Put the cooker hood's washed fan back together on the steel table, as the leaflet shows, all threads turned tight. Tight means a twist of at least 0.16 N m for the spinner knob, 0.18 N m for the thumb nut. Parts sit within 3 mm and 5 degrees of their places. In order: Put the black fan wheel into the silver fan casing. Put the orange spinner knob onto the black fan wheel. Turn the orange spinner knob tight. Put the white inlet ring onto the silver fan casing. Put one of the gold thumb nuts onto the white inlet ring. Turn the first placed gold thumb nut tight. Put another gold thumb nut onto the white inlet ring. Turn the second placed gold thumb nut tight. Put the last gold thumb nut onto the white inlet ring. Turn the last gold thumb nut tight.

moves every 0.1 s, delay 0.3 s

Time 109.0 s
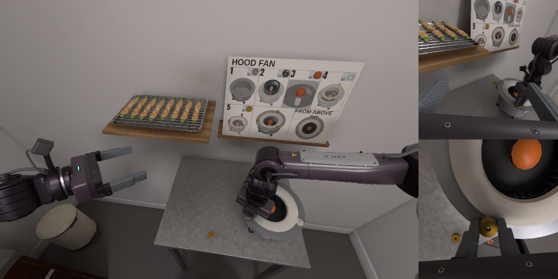C544 R538657311500600500577500436024e603561291 L454582315580522556560486421110e399611216 E500544

R500500497500556500500e500502500
R500500498500556500500e499496502
R500500498500556500500
R500500498500556500500e501504499
R500500498500555500500e500498501
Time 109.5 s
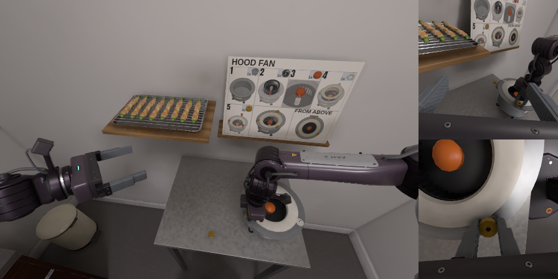C544 R538657310500600500482500402024e603562291 L454582315580522556560486421110e399611216 E500544

R500500498500555500500e500498501
R500500498500555500500
R500500499500552500500e501505499
R501500499500532500500
R501500499500511500500
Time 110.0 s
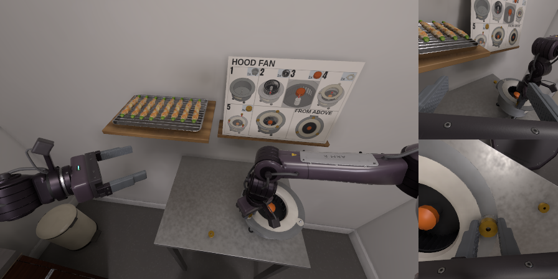C544 R538657310500600500409500458024e603561292 L454582315580522556560486421110e399611216 E500544

hold
hold
R501500499500500500510
hold
hold
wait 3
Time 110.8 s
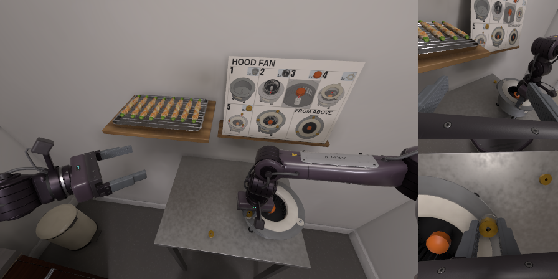C544 R538657311500600500400500507024e603563291 L454582315580522556560486421110e399611216 E500544

R500499499500496500500
R500499499500476500500
R500499499500455500500
R500499499500446500500e499491503
R501499498500444500500
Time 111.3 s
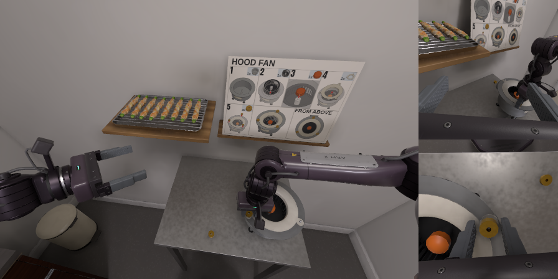C544 R538657310500600500400500504034e603563291 L454582315580522556560486421110e399611216 E500544

R500500499500444500500e497490504
R501500499500443500500
R501499499500444501500
R500499498500444501500e496489503
R501499499501444500500
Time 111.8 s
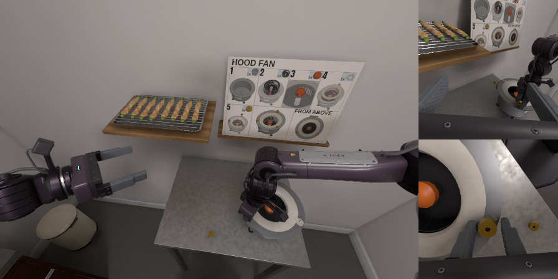C544 R537658310501600500440500420034e602559293 L454582315580522556560486421110e399611216 E500544

R501499499501444500500
R500500499500444500500
R501500499500444500500e494488504
R501500499500444500500
R500499499500444500500
